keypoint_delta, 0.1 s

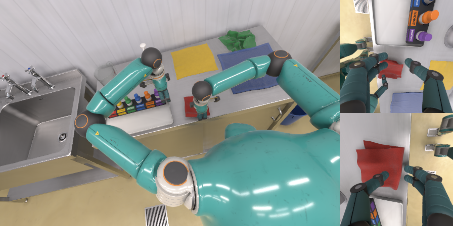R 20 712 423, -4 97 22, 18 22 -96, 33, tips 0 -25 145, 12 25 147, -12 25 147. L -132 603 466, -1 100 9, -19 -9 98, 37, tips 0 27 145, 12 -27 147, -12 -26 147. Base. Camera 1665, -15 85 51, 98 18 0

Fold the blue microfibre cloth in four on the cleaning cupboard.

R512479516507509466499496505t500511500i500487500m500488500 L508505508505503476497497517t500488500i500512500m500512500 B500500500
